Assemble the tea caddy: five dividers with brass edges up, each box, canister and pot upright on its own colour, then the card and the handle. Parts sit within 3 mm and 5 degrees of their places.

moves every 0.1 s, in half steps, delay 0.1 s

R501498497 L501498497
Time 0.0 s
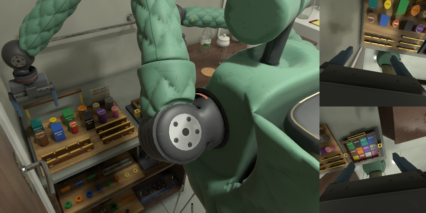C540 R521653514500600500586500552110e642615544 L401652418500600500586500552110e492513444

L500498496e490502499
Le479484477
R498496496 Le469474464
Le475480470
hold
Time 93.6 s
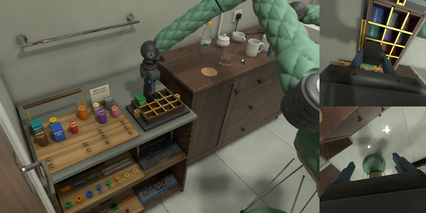C540 R660653539500600500596500528110e784615537 L496690505499600500556500417049e598561507

hold
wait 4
L499504498
L499512498501500497500
L499516498
L499518498
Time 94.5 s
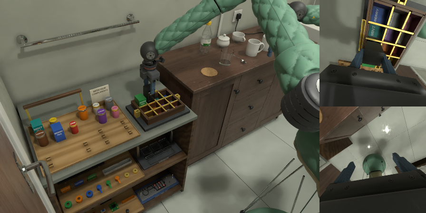C540 R660653539500600500596500528110e784615537 L496692505500600500556500417049e597562507

L498524496
L498528496
L498530496
L499530498
L499522498
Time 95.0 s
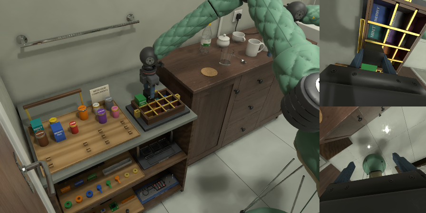C540 R660653539500600500596500528110e784615536 L495699505500600500556500417049e595566508

L501512497
L501504497
hold
hold
hold
hold
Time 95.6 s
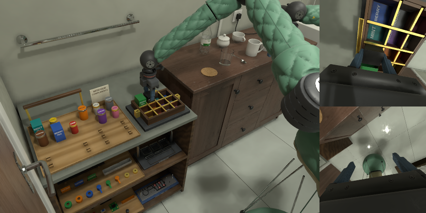C540 R660653539500600500596500528110e784615537 L496702505500600500556500417049e594568508

L499500498500500500510
L499500498500500500508
hold
hold
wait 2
L499484498
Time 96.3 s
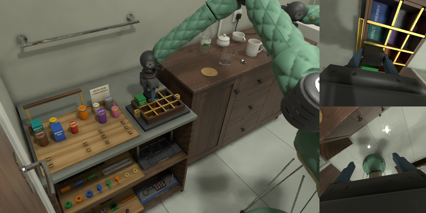C540 R660653539500600500596500528110e784615537 L495702505500600500556500417057e594568508

L499466498
L499436498
L500412496e522460490
L500392496e525450487
L498384496e528450485
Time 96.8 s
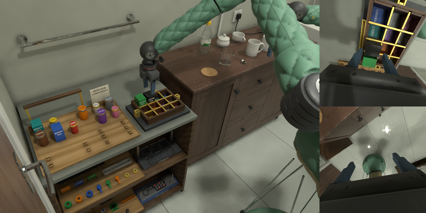C540 R660653539500600500596500528110e784615537 L495685505500600500556500417057e599558506

L499380498e531454486
L496382497e530456484
L487384493500506500500e517456482
L477390487500516500500e502458478
L462410480500526500500
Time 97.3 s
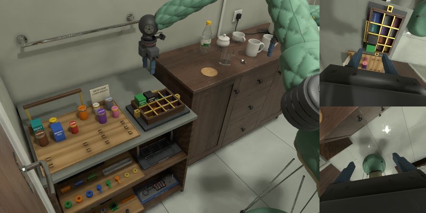C540 R660653539500600500596500528110e784615537 L494658505500600500553500415057e605545501

L452440474502534499500
L443464470502540499500
L441480471501542502500
L443490470501542502500
L447494474501540502500e436492482
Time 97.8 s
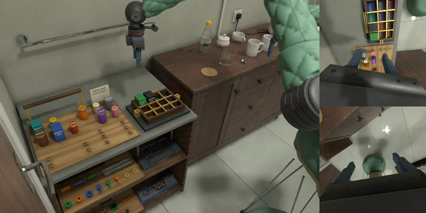C540 R659653539500600500596500528110e784616537 L480646498499600501519501402057e593534493

L446496472501540502500
L445498470501540502500
L443500470501540502500
L444498471501540502500
L444496471501542502500
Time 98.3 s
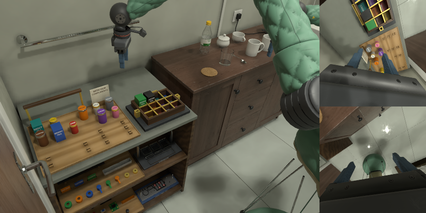C540 R659653539500600500596500528110e784615536 L467646492499600502486502401057e580530488

L446498472501540502500
L448498471501540502500
L447498469501540502500
L446496472501540502500
L448496471501540502500e438506470
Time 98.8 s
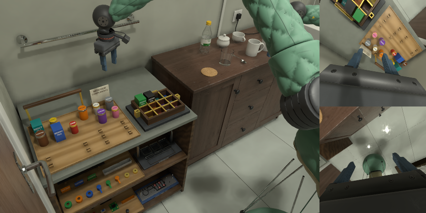C540 R659653539500600500596500528110e784615537 L452646485499600503451502413057e564528479

L446496472502540504500e439506467
L448496471500540504500e440508469
L446496472500540504500e441512471
L449496473499540503500
L448498471501540502500
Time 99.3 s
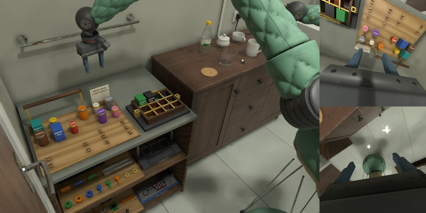C540 R659653539500600500596500528110e784615537 L436646478498600504420500439057e546526467

L448496471501540502500
L448494471500540504500
L449494473500540504500
L449494473500540504500
L447496469499540503500
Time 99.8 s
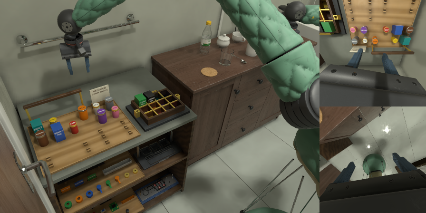C540 R659653539500600500596500528110e784615536 L423646472497600505405499469057e535527458

L448496471499540503500
L446496472500540504500
L449496473500540504500
L448496471500540504500
L448494471500540504500
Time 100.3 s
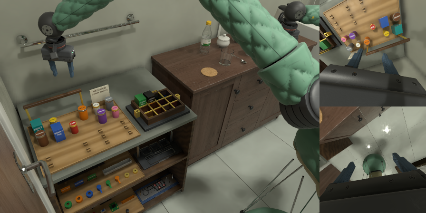C540 R659653539500600500596500528110e784615536 L408647465496600506400496505057e522530447

L449494473500540504500
L449496473499542503500
L449496473499540503500
L445496470500540504500
L448496471500540504500
